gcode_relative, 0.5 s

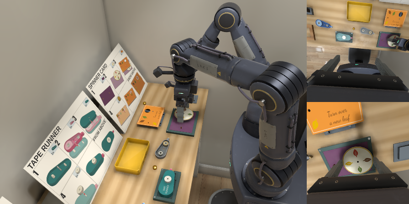R 415 -225 41, 0 1 -100, -15 -99 -1, 94. L 371 67 324, 0 0 -100, 0 -100 0, 110. Base. Camera 257 795 955, 23 -74 -63, -97 -25 -5

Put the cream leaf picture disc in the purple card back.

T1 G91 G1 X-2.2 Y1.8 Z-10.1 A0.0 B0.0 C0.0 S90.0
